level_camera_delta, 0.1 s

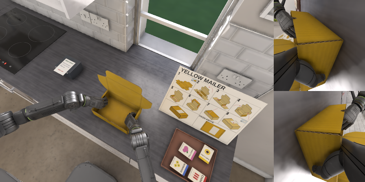R 32 819 279, 41 72 57, -84 5 54, 12, tips 13 28 103, 17 54 105, 4 52 104, -10 51 101, -23 51 92. L -161 821 390, 25 72 64, -90 -6 42, 5, tips 10 -31 103, 17 -48 103, 3 -48 104, -11 -49 101, -23 -48 91. Base. Camera 844, 5 87 49, 100 -5 0

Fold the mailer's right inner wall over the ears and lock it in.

R500516500500500499488t502521492i500488496m500494498r500499500l500500500 L501504500501500499496t502482493i500506498m501505498r500502500l500501501 B500500500
